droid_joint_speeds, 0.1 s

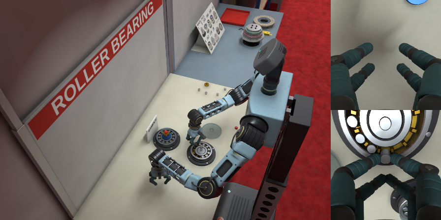R joints 26 7 -57 87 26 -96 -4, 391 0 65, 0 0 -100, 50 86 0, 10, tips 18 -13 130, 19 13 130, -19 5 128, -19 -6 128. L joints 24 43 -32 86 48 -87 49, 470 331 83, 0 0 -100, -87 -49 0, 37, tips 18 27 131, 19 -27 131, -19 -26 131, -19 26 131. Torso joints 882. Base. Camera 49 1047 1499, 31 -62 -72, -92 -40 -5

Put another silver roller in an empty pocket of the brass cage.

[-0.01, 0.00, -0.01, -0.03, -0.01, 0.03, -0.01, 1.00, 0.000, 0.000, 0.000, 0.000, 0.000, 0.000, 0.000, 0.000, 0.000, 0.000, 0.000, 0.000, 0.00, 0.00, 0.00, 0.00, 0.00, 0.00, 0.00, 0.67, 0.000, 0.000, 0.000, 0.000, 0.000, 0.000, 0.000, 0.000, 0.000, 0.000, 0.000, 0.000, 0.000, 0.000, 0.000, 0.00]
